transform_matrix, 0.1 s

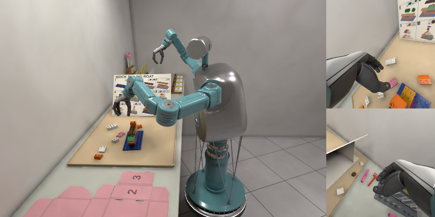R 426 -349 324, 0 0 -100, 99 -14 0, 16, tips 15 31 124, 21 63 125, 4 62 125. L 582 206 140, 1 0 -100, -96 29 -1, 45, tips 15 -17 124, 21 -76 126, 4 -77 126. Base. Camera 241 1240 617, 10 -91 -40, -100 -8 -5
right matrix: 0.139 0.990 -0.005 0.426 0.990 -0.139 0.001 -0.349 0.000 -0.005 -1.000 0.324; gripper: 0.016; thumb: 0.015 0.031 0.124; index: 0.021 0.063 0.125; middle: 0.004 0.062 0.125
left matrix: -0.293 -0.956 0.009 0.582 -0.956 0.293 -0.001 0.206 -0.002 -0.009 -1.000 0.140; gripper: 0.045; thumb: 0.015 -0.017 0.124; index: 0.021 -0.076 0.126; middle: 0.004 -0.077 0.126
base: 0.000 0.000 0.000

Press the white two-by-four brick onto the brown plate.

right gripper: 0.017; middle: 0.004 0.063 0.125
left matrix: -0.440 -0.898 0.010 0.610 -0.898 0.440 -0.002 0.190 -0.003 -0.009 -1.000 0.121; gripper: 0.044
